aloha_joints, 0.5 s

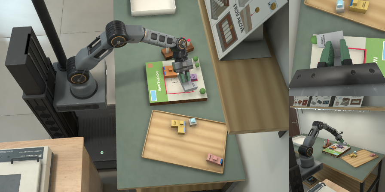R joints -8 40 83 -52 64 -69, 619 -57 152, 17 -69 -70, -97 -25 0, 17. Torso joints 454. Base. Camera 378 -943 1485, 1 51 -86, 100 -6 -2
[-0.139, 0.697, 1.445, -0.914, 1.111, -1.205, 0.18, 0.454, 0.000, 0.000, 0.000]

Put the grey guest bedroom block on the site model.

[-0.208, 0.832, 1.274, -0.815, 1.331, -1.067, 0.00, 0.454, 0.000, 0.000, 0.000]
